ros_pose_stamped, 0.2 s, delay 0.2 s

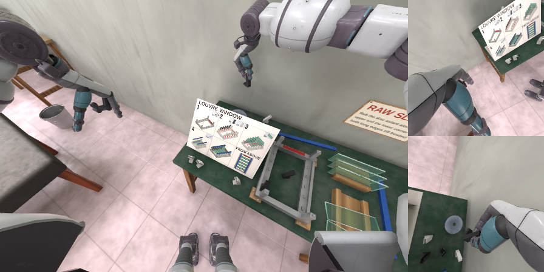R 785 -228 330, -23 -46 -86, 84 35 -41, 0, tips 21 44 152, 24 71 154, 9 56 78. L 445 371 365, -37 20 -91, -80 43 42, 85, tips 22 14 152, 22 -130 153, 9 -54 93. Base. Head 0 54. Camera 114 0 728, 58 0 -81, 0 -100 0
right_pose: {position: {x: 0.7847, y: -0.2285, z: 0.3302}, orientation: {x: 0.503, y: 0.823, z: -0.265, w: 0.024}}
right_gripper: {position: 0.0000}
right_thumb: {thumb_x: 0.0213, thumb_y: 0.0436, thumb_z: 0.1525}
right_index: {index_x: 0.0244, index_y: 0.0707, index_z: 0.1541}
right_middle: {middle_x: 0.0090, middle_y: 0.0557, middle_z: 0.0784}
left_pose: {position: {x: 0.4453, y: 0.3714, z: 0.3650}, orientation: {x: 0.499, y: -0.840, z: -0.185, w: 0.110}}
left_gripper: {position: 0.0853}
left_thumb: {thumb_x: 0.0216, thumb_y: 0.0137, thumb_z: 0.1518}
left_index: {index_x: 0.0216, index_y: -0.1297, index_z: 0.1527}
left_middle: {middle_x: 0.0086, middle_y: -0.0545, middle_z: 0.0932}
base: {forward: 0.0000, left: 0.0000, turn_left: 0.000}
head: {pan: 0.002, tilt: 0.951}

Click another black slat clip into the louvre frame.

right_pose: {position: {x: 0.7338, y: -0.2501, z: 0.3396}, orientation: {x: 0.625, y: 0.733, z: -0.269, w: -0.022}}
right_thumb: {thumb_x: 0.0249, thumb_y: 0.0623, thumb_z: 0.1464}
right_index: {index_x: 0.0274, index_y: 0.0527, index_z: 0.1471}
right_middle: {middle_x: 0.0090, middle_y: 0.0557, middle_z: 0.0782}
left_pose: {position: {x: 0.4454, y: 0.3711, z: 0.3650}, orientation: {x: 0.499, y: -0.839, z: -0.185, w: 0.110}}
left_thumb: {thumb_x: 0.0215, thumb_y: 0.0137, thumb_z: 0.1518}
left_index: {index_x: 0.0213, index_y: -0.1295, index_z: 0.1524}
left_middle: {middle_x: 0.0083, middle_y: -0.0545, middle_z: 0.0934}
base: {forward: -0.0001, left: 0.0000, turn_left: 0.000}
